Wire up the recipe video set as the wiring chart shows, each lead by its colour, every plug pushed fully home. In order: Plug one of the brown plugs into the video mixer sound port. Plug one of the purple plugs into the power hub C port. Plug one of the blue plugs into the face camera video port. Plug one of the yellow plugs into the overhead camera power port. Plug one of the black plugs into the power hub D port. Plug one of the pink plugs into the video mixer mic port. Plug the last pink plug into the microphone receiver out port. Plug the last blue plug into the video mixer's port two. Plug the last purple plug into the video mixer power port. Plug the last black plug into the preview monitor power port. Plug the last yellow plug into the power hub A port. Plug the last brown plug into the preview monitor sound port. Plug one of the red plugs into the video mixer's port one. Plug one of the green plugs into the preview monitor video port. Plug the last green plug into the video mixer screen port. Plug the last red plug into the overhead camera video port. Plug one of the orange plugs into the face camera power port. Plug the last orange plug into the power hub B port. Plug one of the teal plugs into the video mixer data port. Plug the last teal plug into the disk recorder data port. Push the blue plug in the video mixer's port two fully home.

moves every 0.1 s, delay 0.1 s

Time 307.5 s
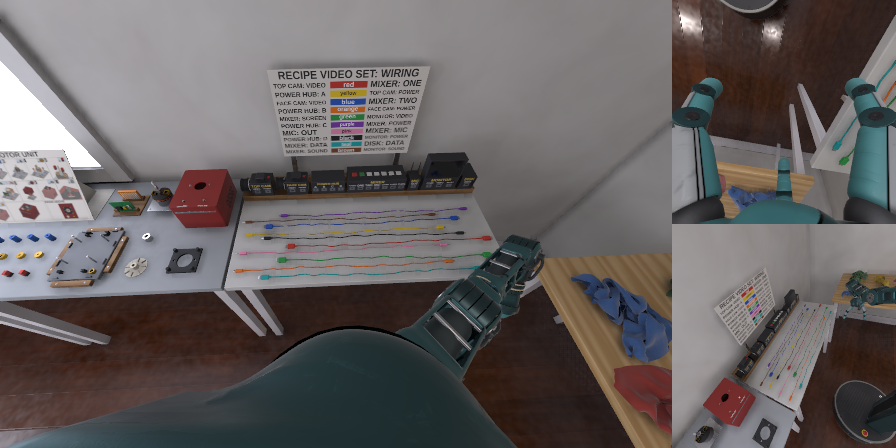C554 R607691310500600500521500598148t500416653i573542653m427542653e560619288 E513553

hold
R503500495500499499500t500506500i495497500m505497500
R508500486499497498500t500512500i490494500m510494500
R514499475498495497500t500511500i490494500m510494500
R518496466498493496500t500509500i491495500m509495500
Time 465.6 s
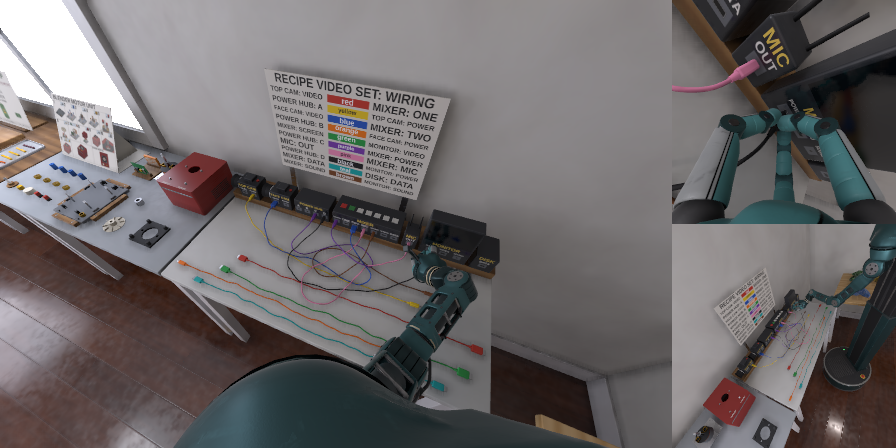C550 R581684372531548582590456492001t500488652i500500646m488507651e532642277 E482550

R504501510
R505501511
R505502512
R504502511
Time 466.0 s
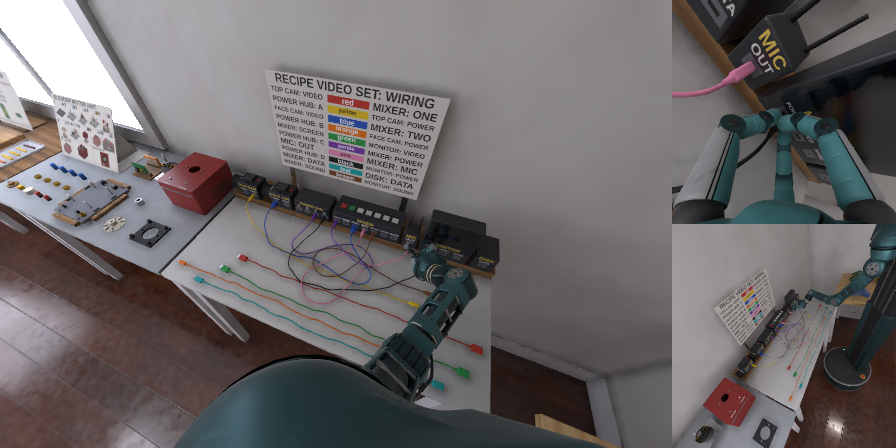C550 R581684374531549582590456492001t500488652i500500645m488507651e533641279 E482550

hold
hold
R502501505
R500500500t500518490i489494491m521488486
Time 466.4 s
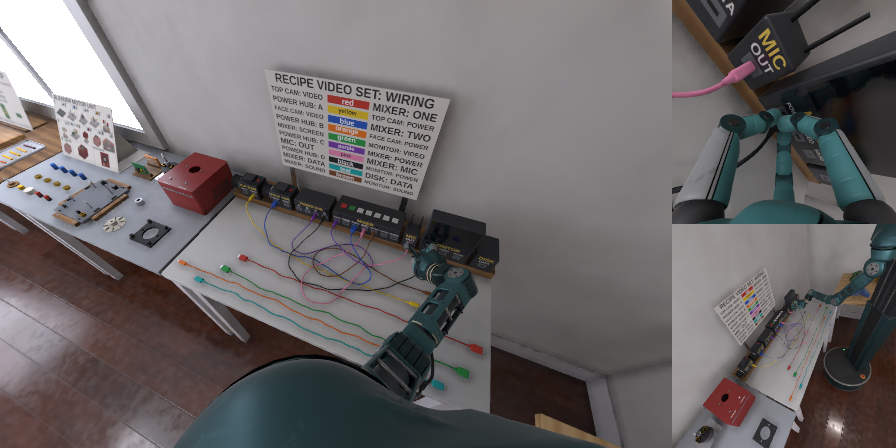C550 R581684374531549582590456492001t500488652i500500645m488507651e534640280 E482550

R500500499t500506497i496498497m508496496
Rt500499500i500500499m499500500
Rt500499500i501501500
Rt500499500i502501500m499501500
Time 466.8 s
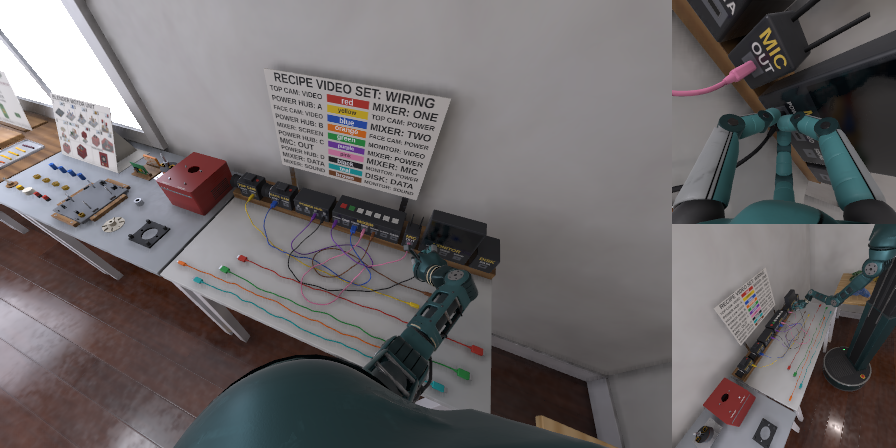C550 R581684372531548582589456492003t500486652i500500645m487508652e532641277 E482550

Rt500499499i502501500
Ri502501500m499500499
Rt500499499
hold
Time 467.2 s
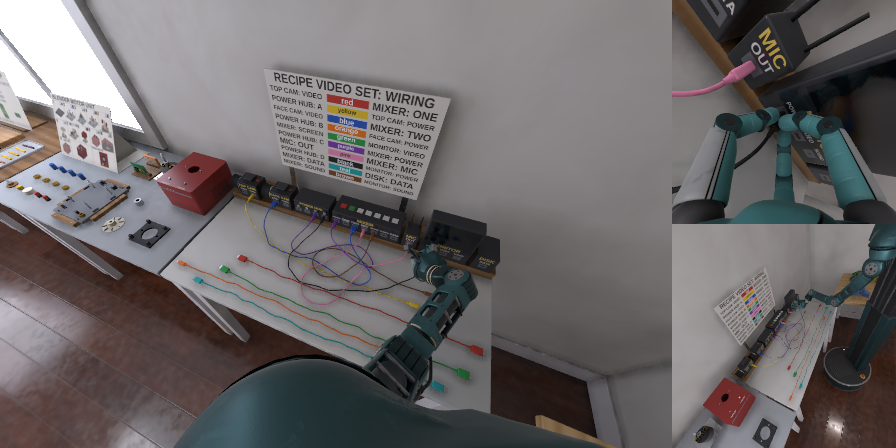C550 R581684372531548582589456492007t500484652i502501645m486508651e532641277 E482550

R499500499
R499499498
R499498497
R498495495
R497490492t500500501i505503503m500500501
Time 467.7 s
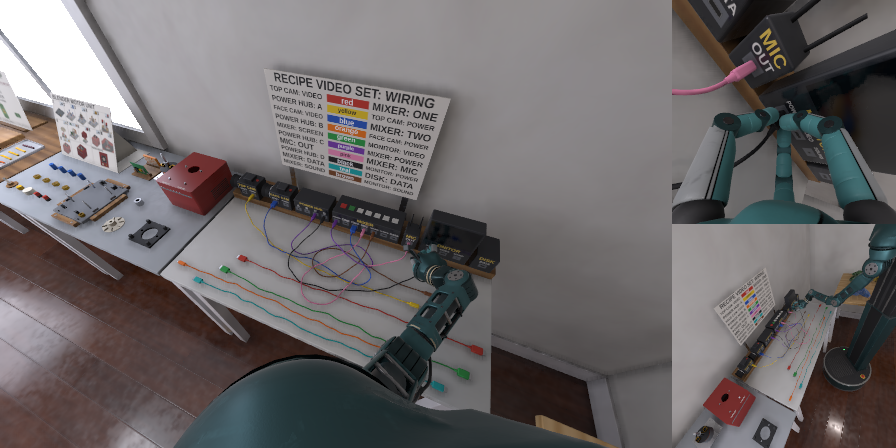C550 R580684371531548582589456492008t500484651i503502645m485508651e531642276 E482550

R496485490t500499501i507504504
R495480488i509505505
R494479487500501500500t500498500i508505504m499501501
R493486490499505500500i507504503
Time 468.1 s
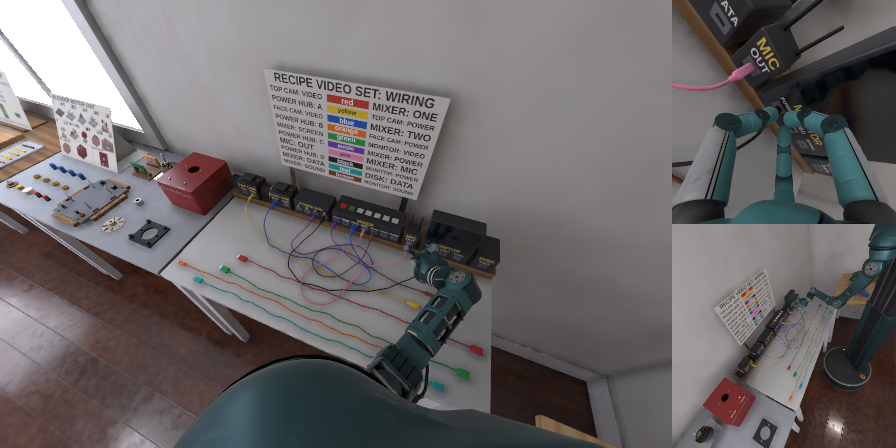C550 R579678367531548582589456492013t500483652i509505649m485509652e529644273 E482550

R492495494499510500500
R490501495498515500500
R489502493498517500500
R488502492498518500500
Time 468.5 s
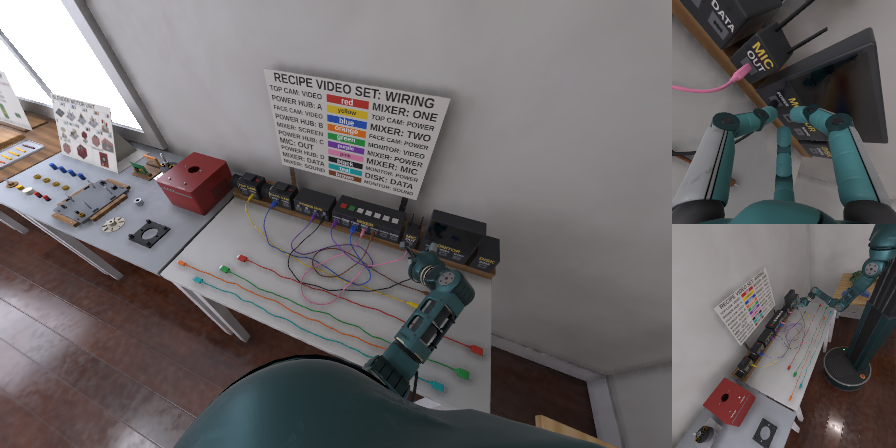C550 R576674364542550576588456481020t500482652i515509652m484509653e522648269 E482550

R487503491498518501500
R487503491498518501500
R488504491498518500500
R488504491499518500500
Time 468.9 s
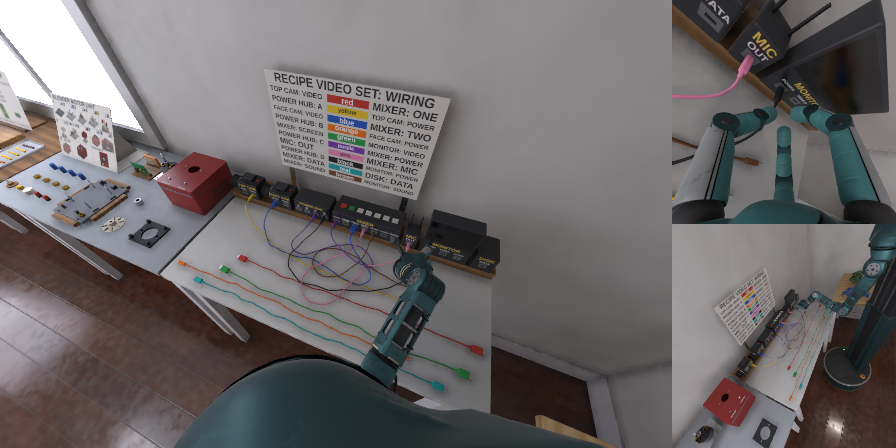C550 R571676359560553560580456460020t500482652i516509652m484509653e513651265 E482550

R487505490499518500500
R487505490499518500500
R487506490499518500500
R487506489500518500500
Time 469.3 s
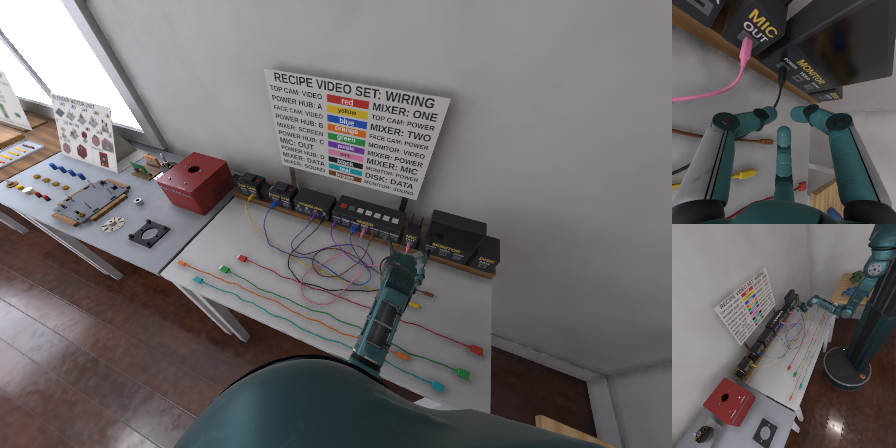C550 R566678355574554541566454441020t500482652i516509652m484509653e507653262 E482550

R487507489500519500500
R487508489500519500500
R487508490500518500500
R487509490500518500500
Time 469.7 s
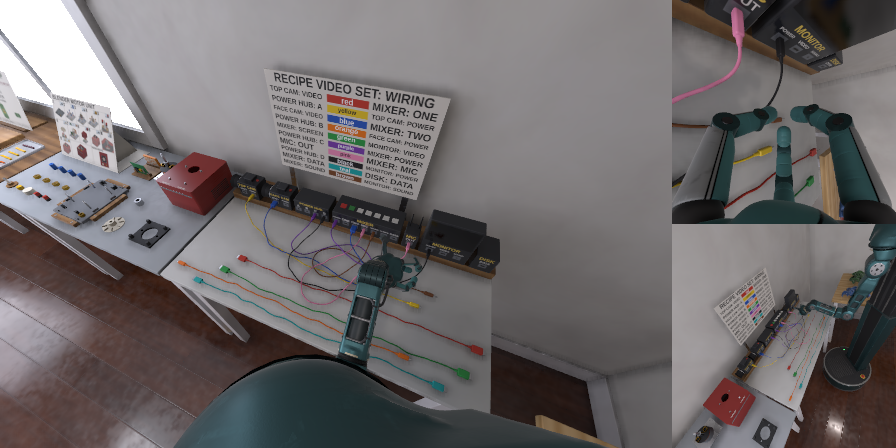C550 R561681349582554519548454425020t500482652i516509652m484509653e504653262 E482550

R488510490501518500500
R488512490501518500500
R488513490501519499500
R488514491501519499500
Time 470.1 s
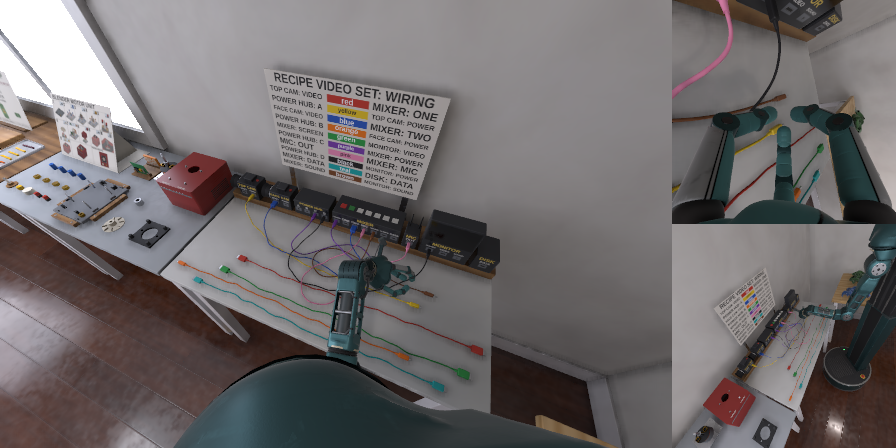C550 R556685344585553498526455415020t500482652i516509652m484509653e502652265 E482550

R488514492501518499500
R490512493501515499500
R492510494501512499500
R495508496501509500500
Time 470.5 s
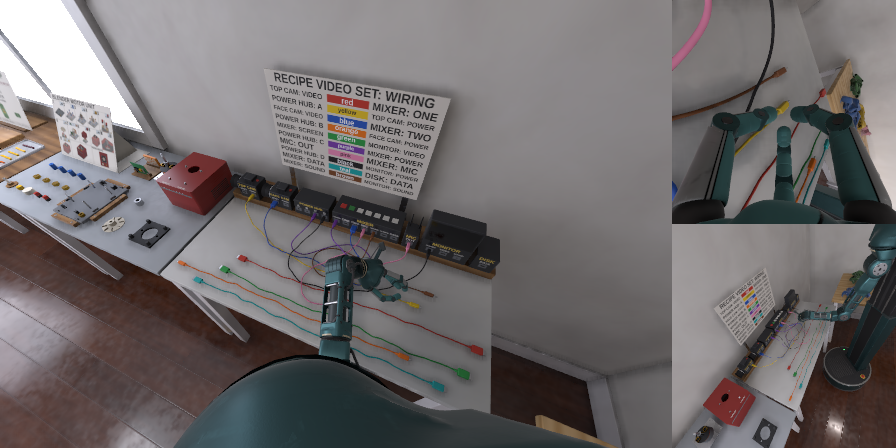C550 R551690340582552477502456410020t500482652i516509652m484509653e500651271 E482550

R497505498500505500500
R499502499500502500500
R499501499500501500500
R500500500
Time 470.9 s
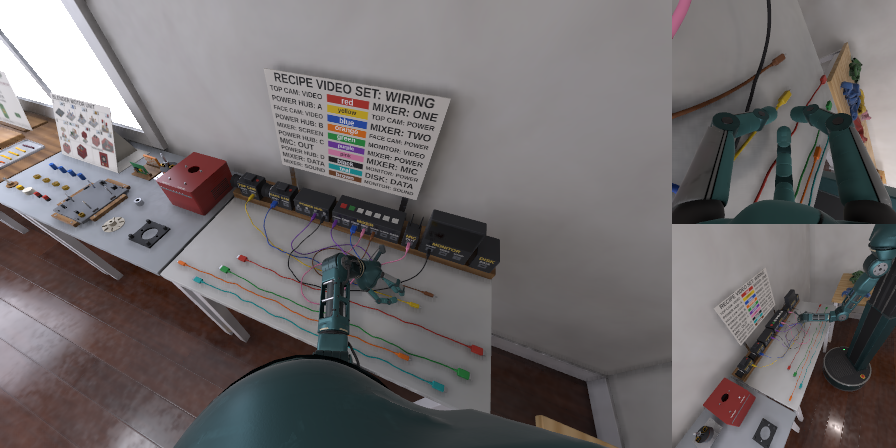C550 R549693338580551470494457410020t500482652i516509652m484509653e500650274 E482550

hold
hold
hold
R511502496
R523505491
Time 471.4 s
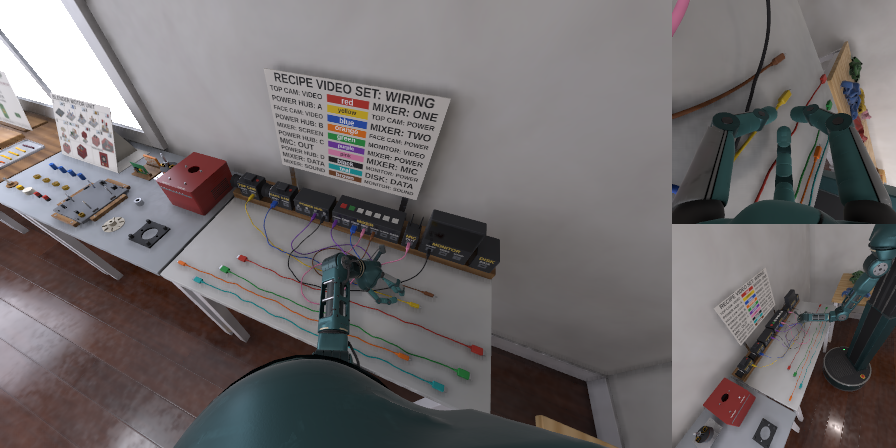C550 R549693338580551469493457410020t500482652i516509652m484509653e500650274 E482550

R528506489
R527506490
R520508493501500500500
R512510495
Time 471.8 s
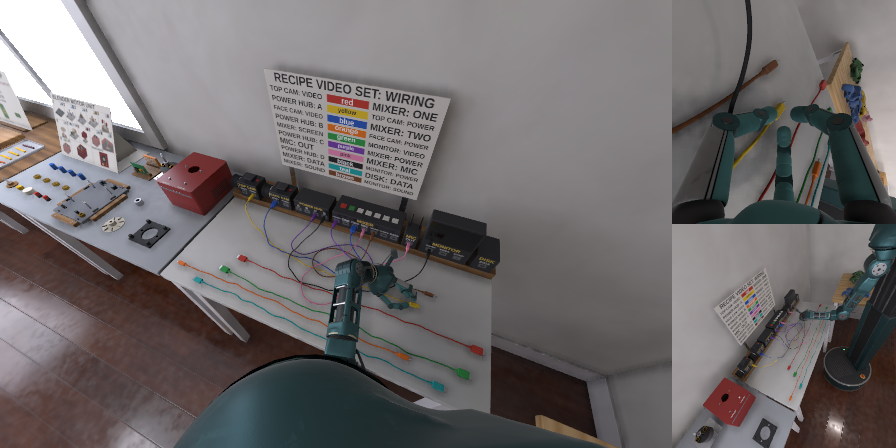C550 R560695335580551469493457410020t500482652i516509652m484509653e503650272 E482550

R504509497500500500500
R501507499
R500505500
hold
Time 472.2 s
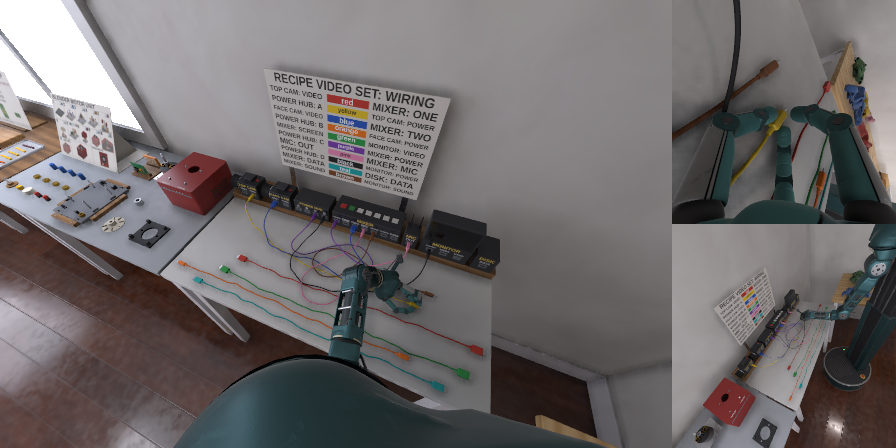C550 R563699333580551469493457410019t500482652i516509652m484509652e504651271 E482550

Rt500499501
Rt500501501i498499501m502499501
Rt500504500i497498500m504498500
Rt500504500i496498500m504498500
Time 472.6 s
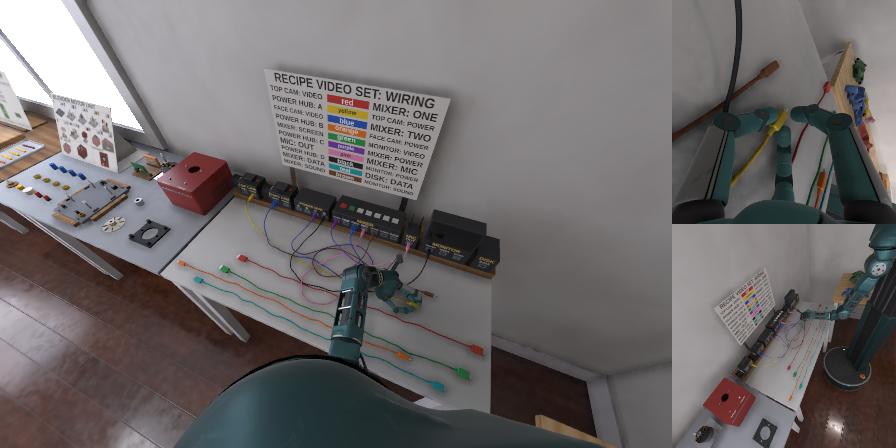C550 R563699334580551469493457410018t500483652i515509652m485508652e504651271 E482550

Rt500500501i495497500m501500500
Rt500499500
Rt500505498i495497497m506496497
Rt500514494i485491490m518490490
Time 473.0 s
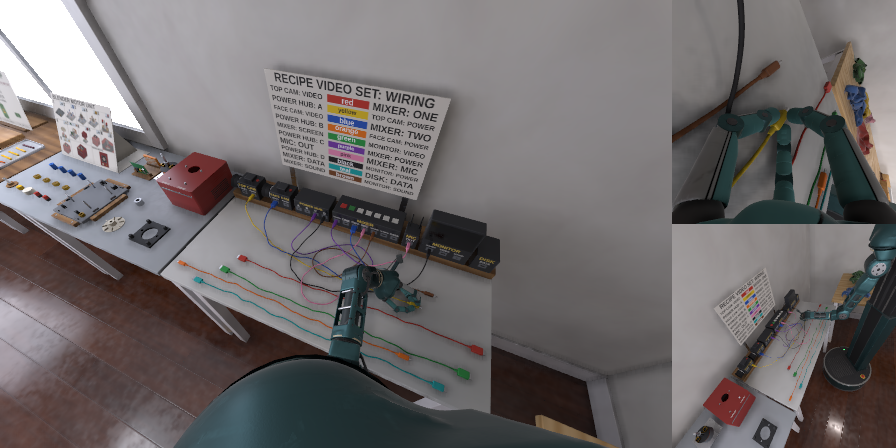C550 R563699334580551470493457410011t500485652i511506653m487507653e504651271 E482550

Rt500522488i477487482m527484481
Rt500523486i479488483m529483478
Ri483490486
hold
R499498500
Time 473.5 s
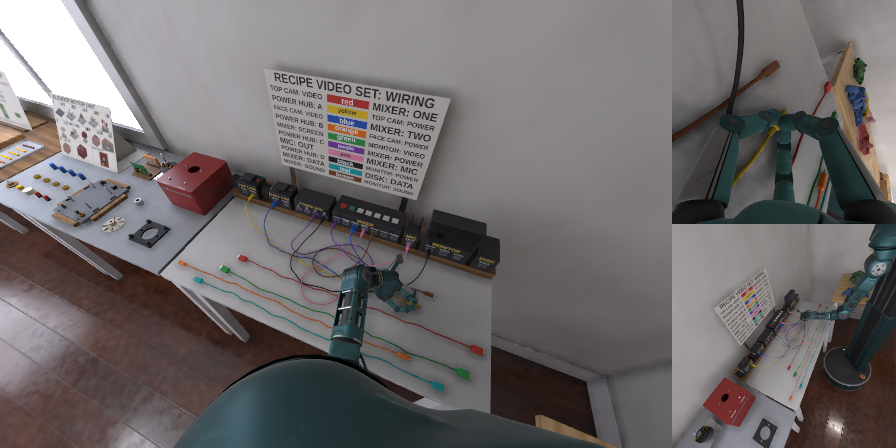C550 R563699334580551469493457410001t500487652i501501646m489506652e504651271 E482550

R499493500
R500487500t500520489i487492490m526485482
R500484500t500516491i492495494m521488486
R499489500
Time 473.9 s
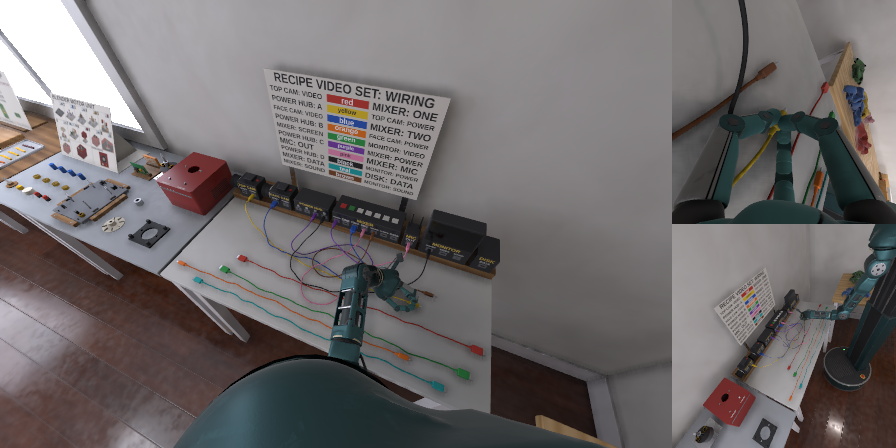C550 R563696333580552469493457410001t500487652i501500646m489506652e504651270 E482550

hold
hold
hold
R496493503500497500500
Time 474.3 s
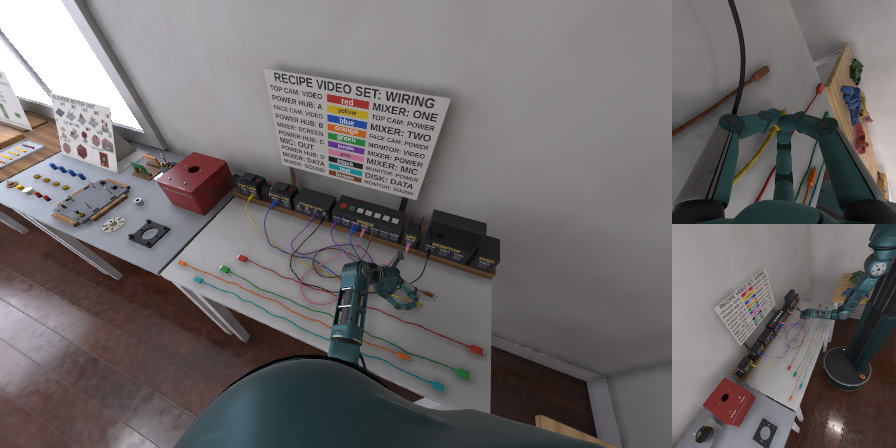C550 R563694333580552469493457410001t500487652i501500646m489507652e503651270 E482550

R490486506500493499500
R483480509501489498500
R477476513501486498500
R471476519500484498500
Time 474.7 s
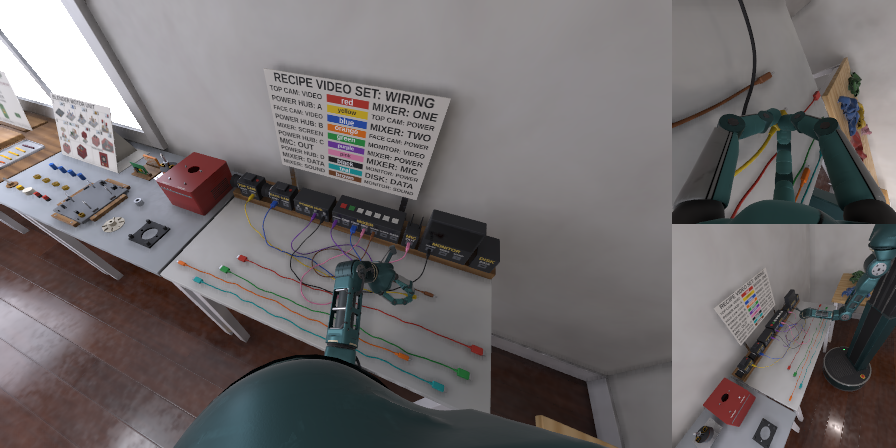C550 R558687337584551480504458410001t500487652i501500646m489507652e502652268 E482550

R467479525500483498500
R464484529500482499500
R462486531500482499500
R461488532500483499500
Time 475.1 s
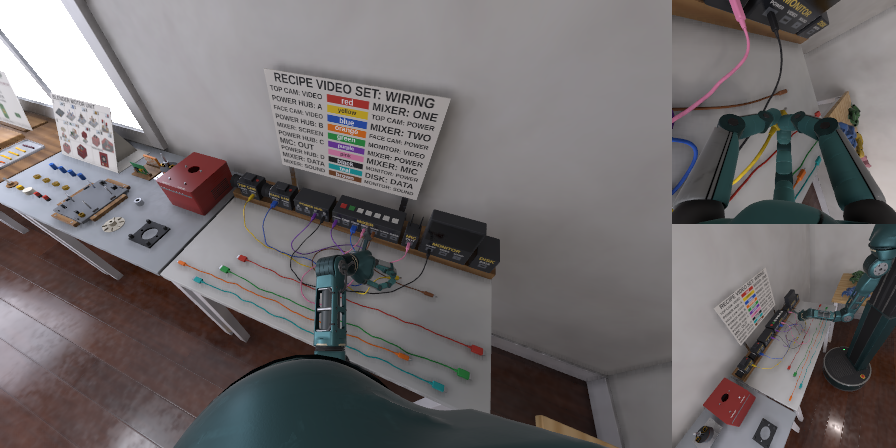C550 R543679348587549503526458413001t500487652i501500646m489507652e499652266 E482550

R461489532500483499500t500517491i490494493m523487485
R462491532500483500500
R462492532500483500500
R461492532501484500500
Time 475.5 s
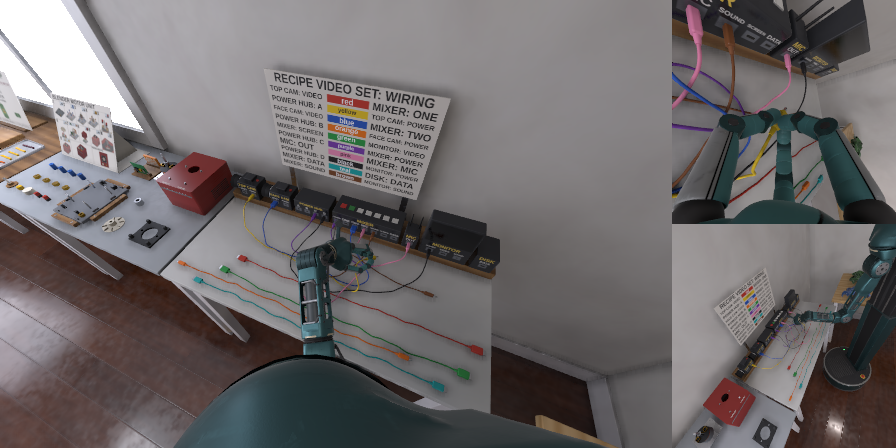C550 R526674363585548524547457423001t500487652i501500647m489507652e495651270 E482550

R461492532500484500500t500520489i488493490m525485482
R461493532500483500500t500516491i491495493m521488485
R461493532500483500500t500517490i490494492m523487484
R461493532500484500500t500520489i488493490m525485482
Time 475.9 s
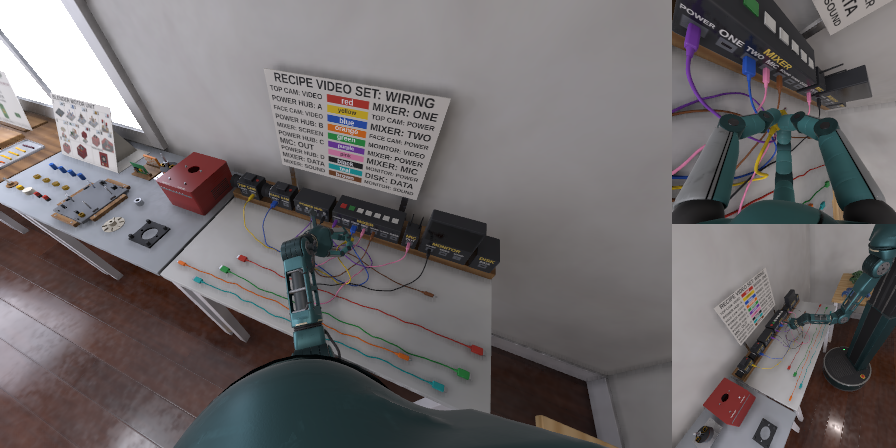C550 R509671377576547544564457436001t500487652i501500647m489507652e491649276 E482550

R461493532501484500500t500517490i490494492m523487484
R460493531501484500500t500520489i488493490m525485482
R461492531500484500500t500522487i486492488m528484479
R460492531500483500500i484491487m529483478
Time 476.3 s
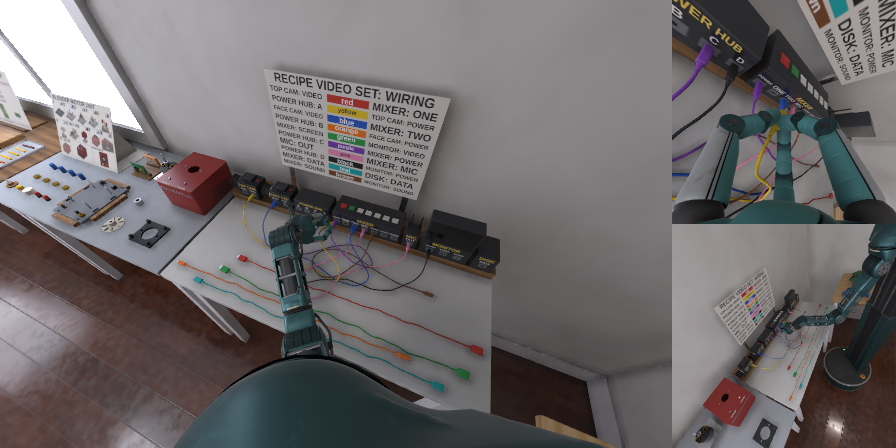C550 R491668391565546561576456452001t500487652i501500646m489507652e487644284 E482550

R460492531500483500500t500523486
R460492530500483500500
R461492530500484500500
R466493526500485500500
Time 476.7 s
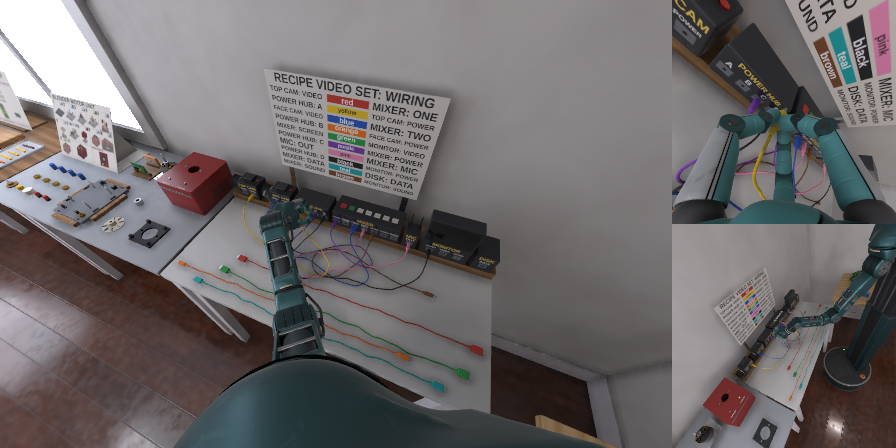C550 R473664405548546575585456472001t500487652i500500646m489506652e482638293 E482550

R471493522501487500500
R478495515501491500500
R485496510500494500500
R492498506500496501500t500520488i487493489m526485481
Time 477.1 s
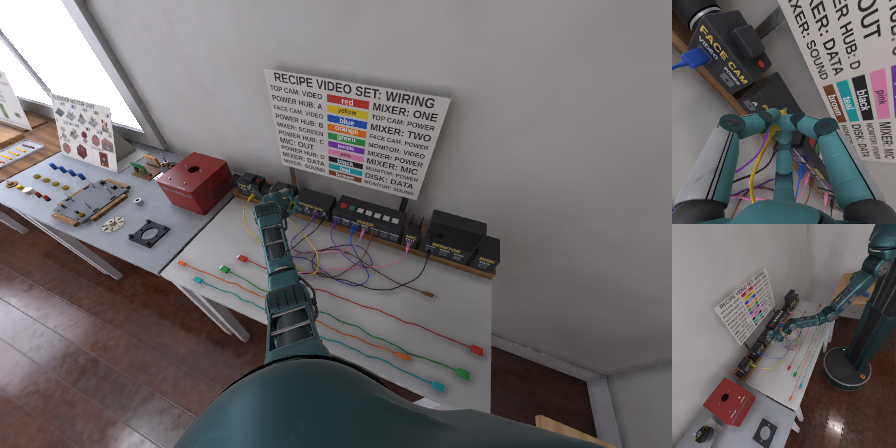C550 R461662413536545582588455486001t500487652i500500646m489506652e479631301 E482550

R496499503500498501500t500516491i492495494m521488486
R499500501
R499499500500499500500
R500500500
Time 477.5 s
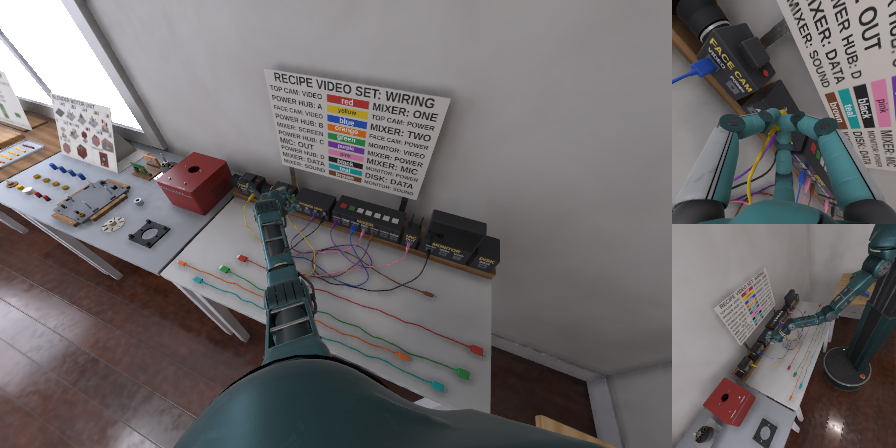C550 R459661415533545583589456488001t500487652i500500647m489507652e478629302 E482550

hold
R500500500
hold
hold
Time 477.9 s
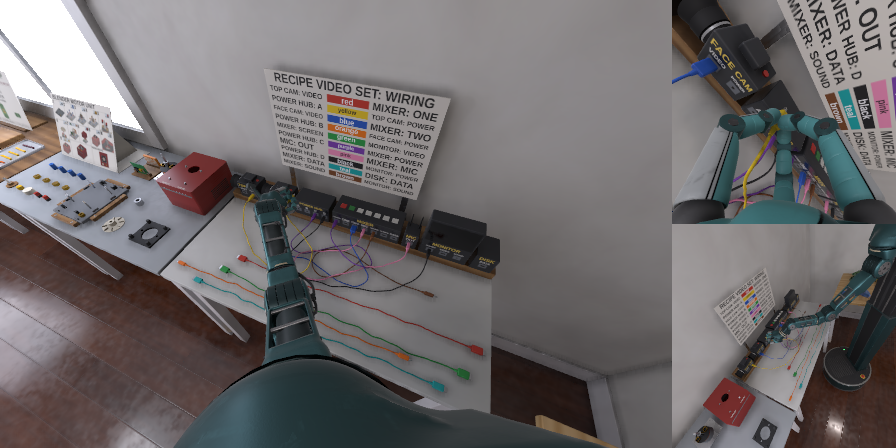C550 R459662415533545583589456489001t500487652i500500647m489507652e478629302 E482550

hold
R500503500
R500509500e500508501
R500517500e500517500
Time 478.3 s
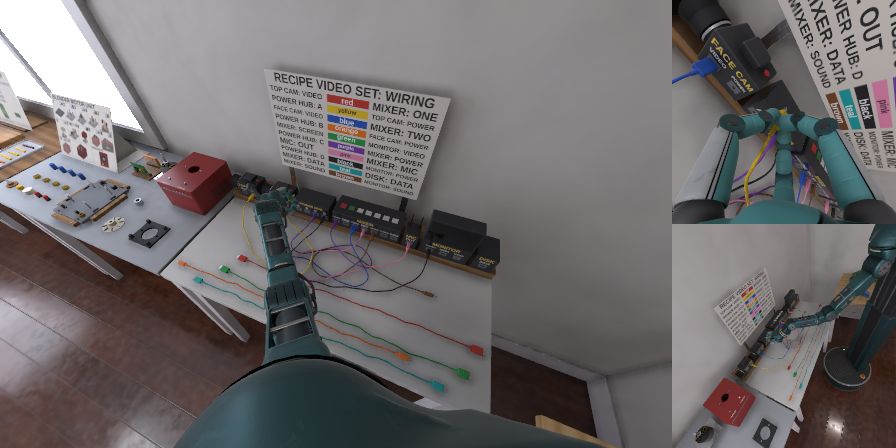C550 R459662415533545583589456489001t500487652i500500647m489507652e478629302 E482550

R500524500e500521500
R500524500e500520500
R500520500e500519500
R500519500e500519501
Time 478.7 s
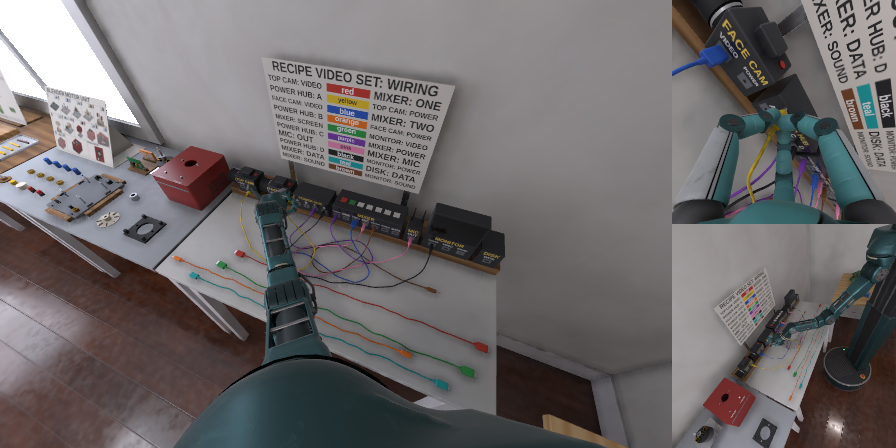C550 R459663415533545583589456489001t500487652i500500647m489507652e478628302 E482550

R500520500e500520501
R500520500e500521500
R500519500e500521500
R500516500e500520500
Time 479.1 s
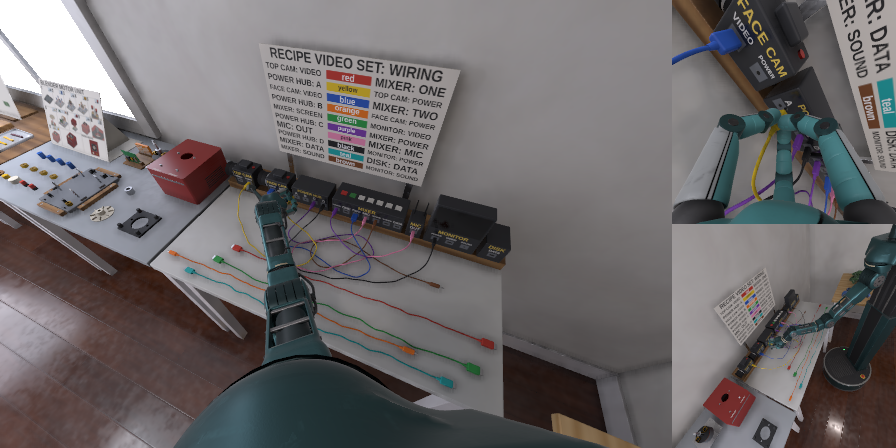C550 R459663415533545583589456489001t500487652i500500647m489507652e478628302 E482550

R500509500e500515500
hold
hold
hold
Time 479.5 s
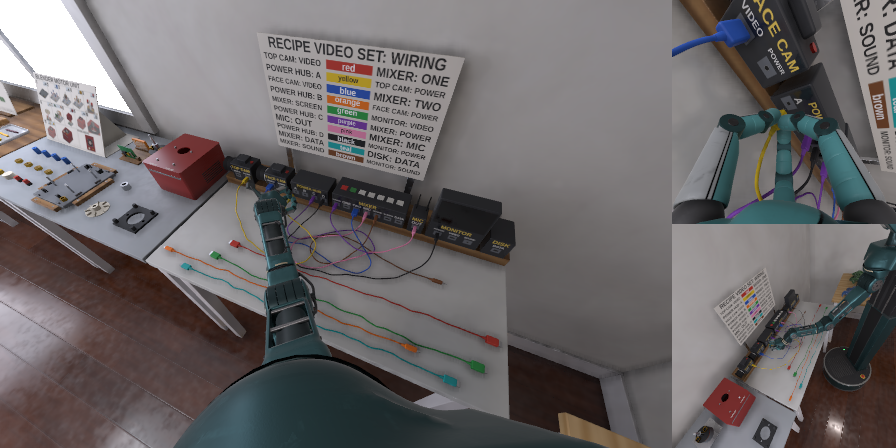C550 R459661415533545583589456489001t500487652i500500647m489507652e478629302 E482550

hold
hold
R501500501500501500500
R502500503
R502500505500502500500
